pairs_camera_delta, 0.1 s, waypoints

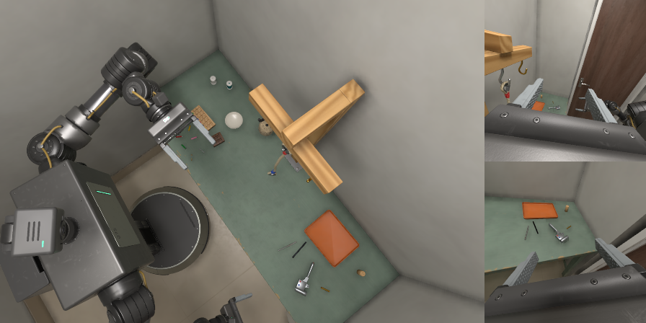R 50 552 1091, 85 -7 52, 41 71 -57, 110. L -111 -22 738, 68 73 -6, -74 67 -10, 82. Base. Camera 1410, 0 -20 -98

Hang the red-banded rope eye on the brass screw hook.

R: position x=+0 y=+0 z=+0 | L: position x=+45 y=-4 z=+43 rotation rx=-0.5 ry=-2.5 rz=-9.7 grip=-6 | base forward=+0 left=+0 turn_left=+0.0
